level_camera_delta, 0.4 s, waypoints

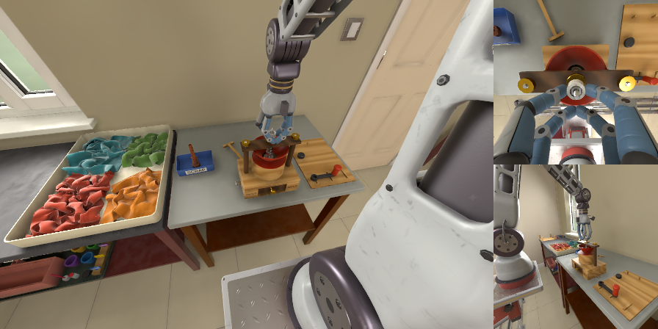R 86 333 434, 0 100 0, 98 0 21, 22, tips 19 -18 146, 18 20 146, -18 6 145, -18 -5 145. Camera 583, 0 73 68, 100 0 0

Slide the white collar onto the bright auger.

R500514499500500500485t500512496i500483494m500487493r500513493
